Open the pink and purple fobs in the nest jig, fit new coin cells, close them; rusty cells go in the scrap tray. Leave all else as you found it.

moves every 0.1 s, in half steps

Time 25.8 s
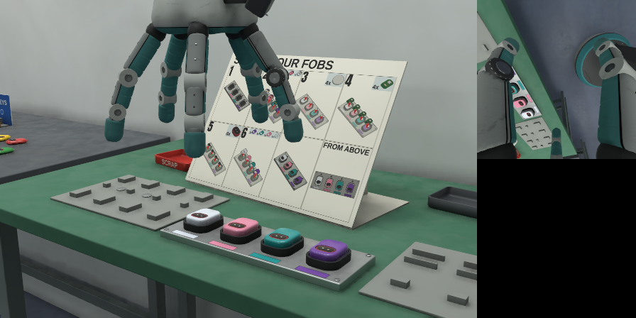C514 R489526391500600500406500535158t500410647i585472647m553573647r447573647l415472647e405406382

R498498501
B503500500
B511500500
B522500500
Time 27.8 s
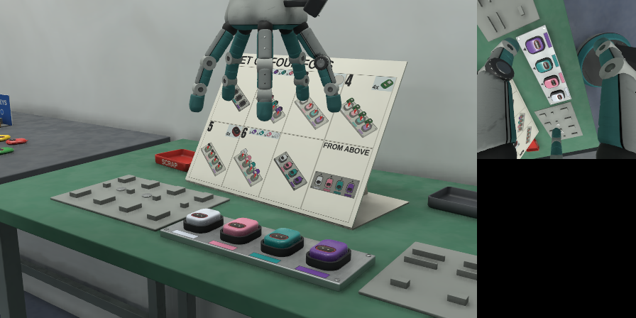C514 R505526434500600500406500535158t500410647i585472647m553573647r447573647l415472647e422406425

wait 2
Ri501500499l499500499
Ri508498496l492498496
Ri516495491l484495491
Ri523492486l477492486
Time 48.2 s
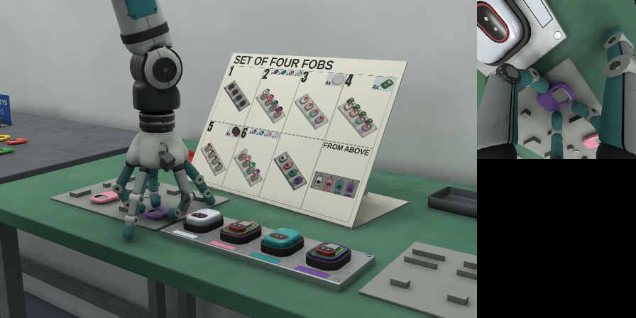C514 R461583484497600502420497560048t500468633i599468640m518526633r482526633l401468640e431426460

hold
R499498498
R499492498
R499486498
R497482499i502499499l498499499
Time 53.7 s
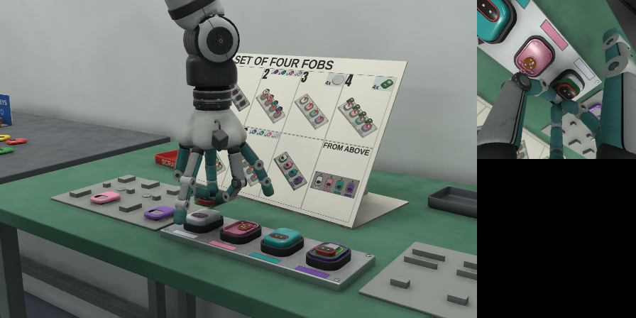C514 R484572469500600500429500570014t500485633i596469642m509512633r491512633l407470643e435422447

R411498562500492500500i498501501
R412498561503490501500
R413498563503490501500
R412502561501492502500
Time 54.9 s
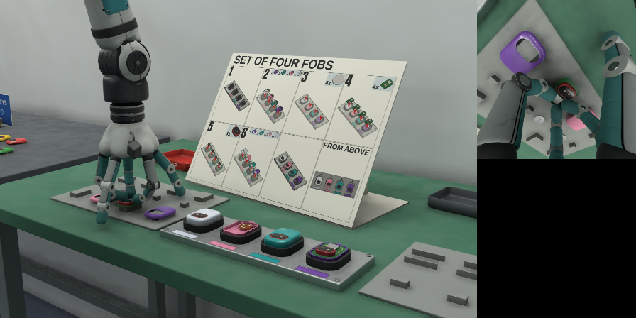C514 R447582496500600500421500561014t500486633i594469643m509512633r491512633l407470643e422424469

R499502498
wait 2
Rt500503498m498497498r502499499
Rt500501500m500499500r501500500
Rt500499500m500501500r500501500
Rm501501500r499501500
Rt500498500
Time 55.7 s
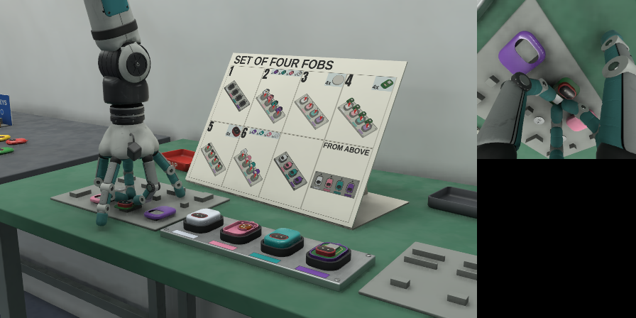C514 R447582496500600500421500561015t500485633i594469643m509513633r491513632l407470643e422424469

Rt500498500m501502500r499502500
Rt500496500m502503500r498502500
Rt500496500m503504500
Rm502502500r499501500
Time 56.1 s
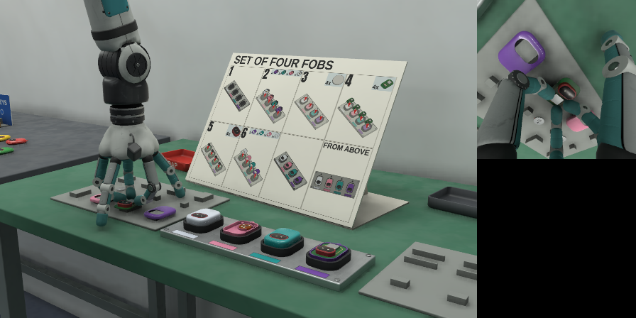C514 R447582496500600500421500561021t500482633i594469643m511515633r489514632l407470643e422424469

Rt500498501
R499494498t500499501
R499482498
R506470494t500501500i506498496m499499500l494498496
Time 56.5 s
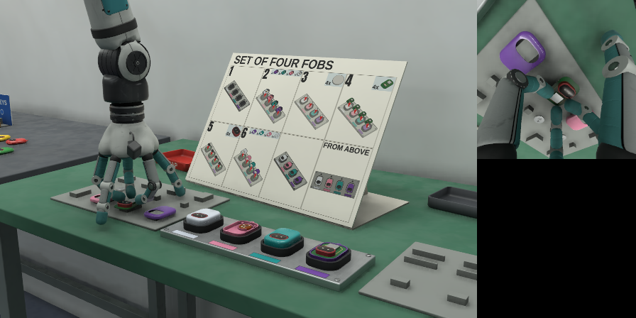C514 R447580496500600501421500561023t500480633i594469643m512516633r489515632l407470643e421423468

R518460484i512496492l488496492
R537458470500502500500t500501499i513496491l487496492
R561468453500504500500i511497492l490497493
R576480442498504501500i508498494l492497493
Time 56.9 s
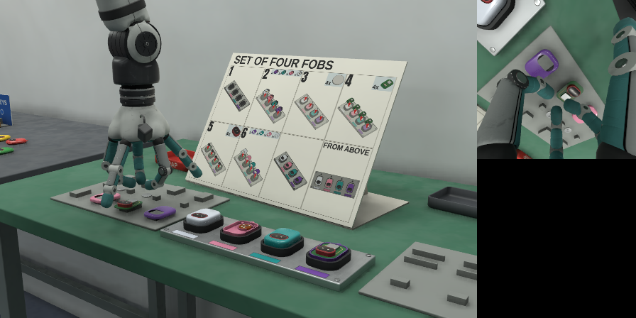C514 R455573490500600501422500562021t500481633i607465634m511515633r489515632l392465634e422418461

R583490438498506501500i505498496
R585496437500506500500l495498495
R584498435499506498500i501499499
R583498436499504498500l495499495
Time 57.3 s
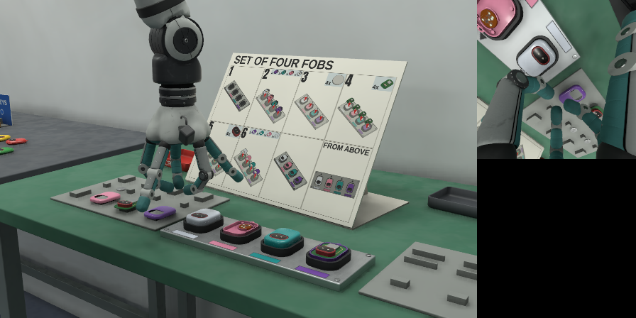C514 R474572476499600500424499566021t500481632i612463630m511515633r489515632l392465634e431420452

R583498436499504498500
R584498435499506498500
R583500436500506500500l495498495
R583498436500506500500
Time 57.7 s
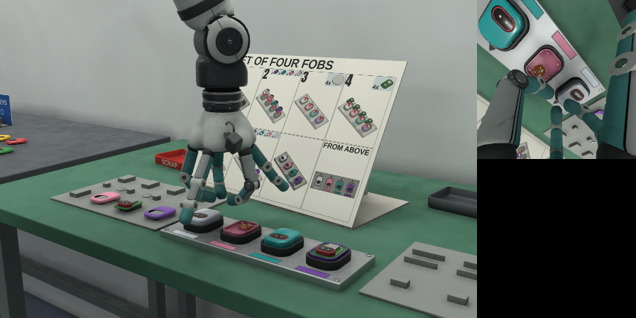C514 R492572463499600501427499568021t500481632i613463629m511515633r489515632l392465634e439424443

R583498436499506498500
R583498436497506499500l498499498
R583498436
R581498439499504498500
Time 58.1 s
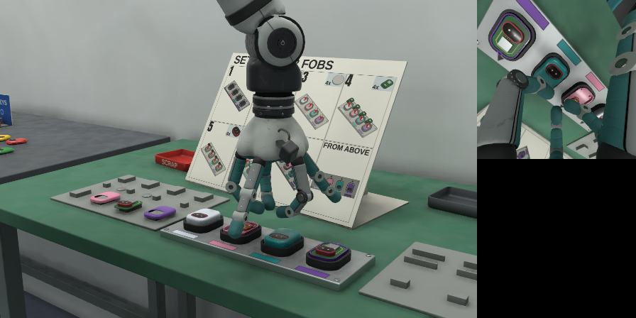C514 R511572449499600500429499571021t500481632i613463629m511515633r489515632l392465633e447432435

R579500439499506498500
R570502444499506498500l496499496
R555510455
R537516471499502498500
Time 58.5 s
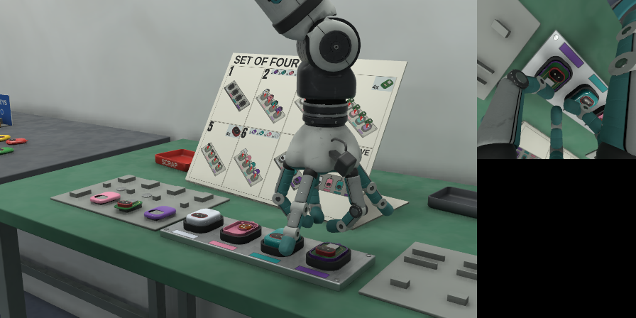C514 R525572438499600500432500573021t500481632i613463629m511515633r489515632l392465633e453441429

R519520486
R505516496
hold
Rl494498494
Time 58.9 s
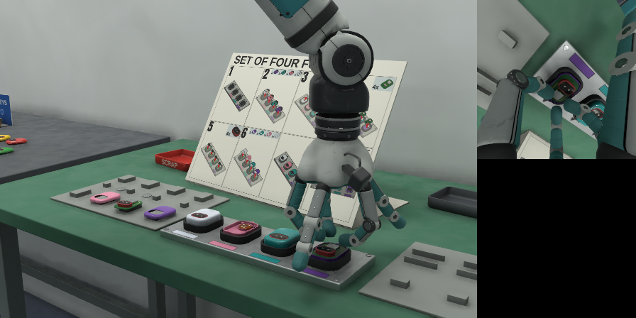C514 R529577435500600500433500574021t500481632i613463629m511515633r489515632l392465633e455445428

hold
Rl496499496
R497502499l496499496
R497508499
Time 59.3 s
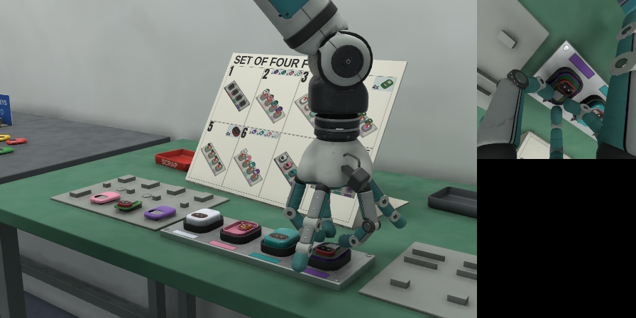C514 R529577435500600500433500574021t500481632i613463629m511515633r489515632l390464632e455445428

R497512499502502499500l496499496
R497512499
R497508499500500500500
hold
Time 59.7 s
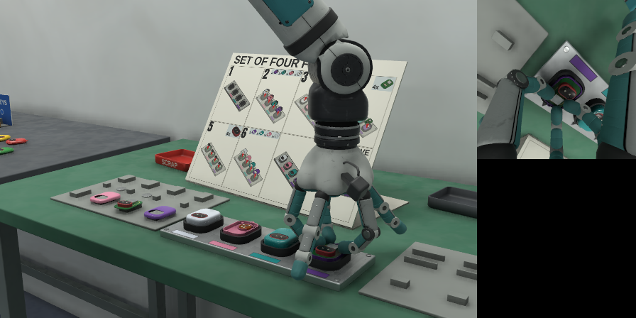C514 R529579435500600500433500574021t500481632i613463629m511515632r489515632l390464632e455446428

hold
Rt500502500m499498500r501498500l497499497
Rt500504500m497496500r502496500
R497498499t500504501
R497494499t500504501m497496501r502497501
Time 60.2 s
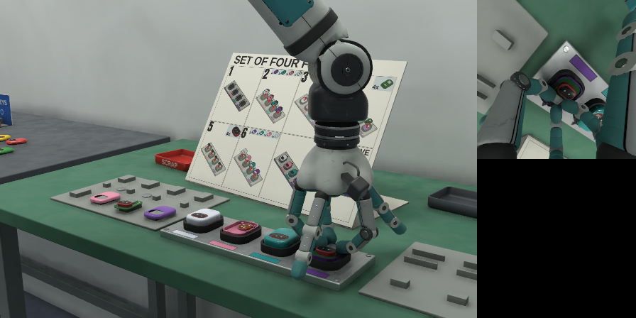C514 R529579435500600500433500574014t500485633i613463629m509512633r491512632l390464632e455446428

R497486499m499500500r500501501
R497476499t500501498i499501501m499498498r501499499l498499498
R497474499t500503496i496502504m498497496r502498497l501500501
Rt500502497i494502505l504501503
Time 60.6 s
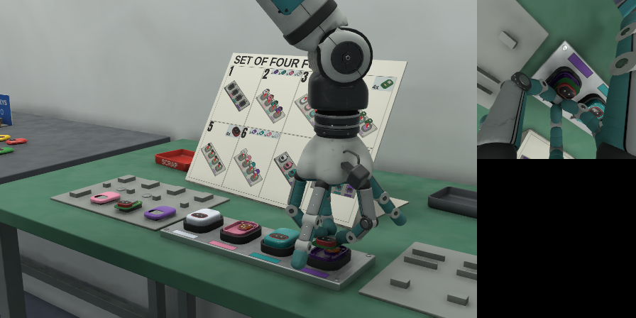C514 R529575435500600500433500574014t500485632i610464632m509512633r491512632l391465633e454444428

R498494501t500504498i494502505m497496497r503497498l505502504
Ri494502505l505502504
Ri494502505l506502505
Rt500504497i494502504l506502504
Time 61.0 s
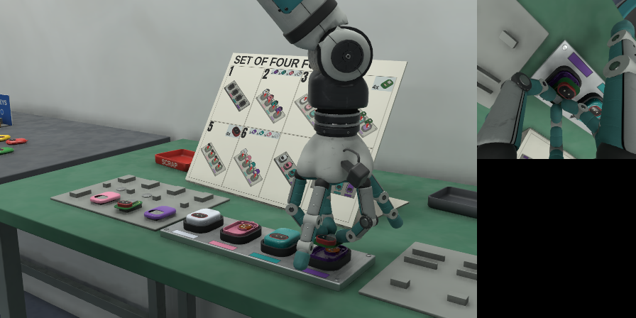C514 R529575435500600500433500574014t500485633i604466637m509512633r491512633l397467637e454443428

Ri498501502l503501502
R494490502
R489482506i498500501l502501501
R471480520i499500501
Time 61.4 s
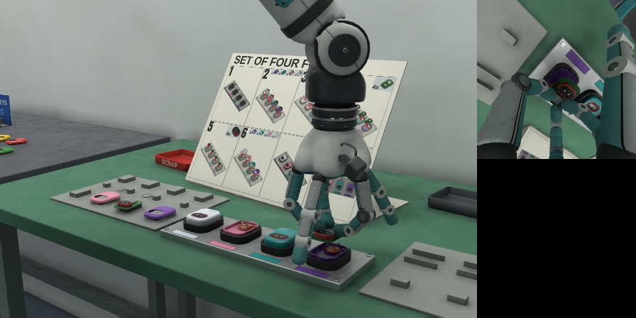C514 R528573436500600500433500574014t500485633i600468640m509512633r491512633l401468640e453442428

R448484535500498500500
R428490552500496500500i499500500l503501502
R416494560501496502500i501500499l503501502
R411498564501496502500i500500499
